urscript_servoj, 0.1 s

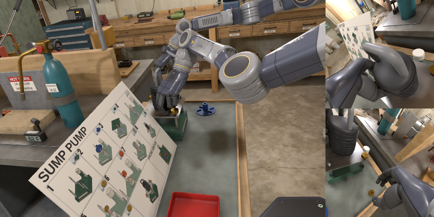R joints 59 72 -86 70 89 -54 -17, 593 -315 140, -5 11 -99, 92 40 0, 34, tips 15 23 124, 24 71 125, 6 71 125, -10 40 66, -22 39 60. L joints -20 67 -64 50 20 -103 112, 565 -75 140, 8 -6 -99, -61 -79 0, 33, tips 16 -23 125, 24 -71 125, 6 -71 125, -10 -40 66, -22 -39 59. Torso joints 605. Base. Camera 441 638 546, 18 -85 -49, -98 -12 -15
servoj([1.0338, 1.2607, -1.4941, 1.2149, 1.5454, -0.9364, -0.2949]) # right
rq_move(166) # right
set_thumb([0.015, 0.023, 0.124]) # right
set_index([0.024, 0.071, 0.125]) # right
set_middle([0.006, 0.071, 0.125]) # right
set_ring([-0.010, 0.040, 0.066]) # right
set_little([-0.022, 0.039, 0.060]) # right
servoj([-0.3459, 1.1701, -1.1243, 0.8649, 0.3433, -1.7940, 1.9589]) # left
rq_move(168) # left
set_thumb([0.016, -0.023, 0.125]) # left
set_index([0.024, -0.071, 0.125]) # left
set_middle([0.006, -0.071, 0.125]) # left
set_ring([-0.010, -0.040, 0.066]) # left
set_little([-0.022, -0.039, 0.059]) # left
set_torso([0.605])
set_base([0.000, 0.000, 0.0000])

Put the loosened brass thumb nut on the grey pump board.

servoj([1.0351, 1.2603, -1.4940, 1.2134, 1.5466, -0.9363, -0.2976]) # right
rq_move(165) # right
set_thumb([0.015, 0.022, 0.124]) # right
set_middle([0.006, 0.072, 0.125]) # right
set_little([-0.021, 0.039, 0.060]) # right
servoj([-0.3470, 1.1696, -1.1246, 0.8645, 0.3428, -1.7927, 1.9601]) # left
rq_move(167) # left
set_thumb([0.015, -0.023, 0.125]) # left
set_little([-0.021, -0.039, 0.059]) # left
set_base([0.000, 0.000, -0.0003])
